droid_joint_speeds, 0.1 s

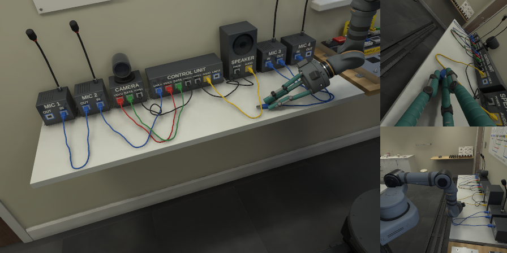R joints -60 108 83 96 -59 -74 112, 585 25 782, 76 46 -45, 39 24 89, 20. Torso joints 769. Base. Camera 437 888 1389, 38 -68 -63, -91 -41 -11

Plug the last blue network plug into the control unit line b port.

[0.01, 0.13, -0.13, 0.17, -0.11, -0.02, -0.05, 0.93, 0.001, 0.000, 0.000, 0.00]
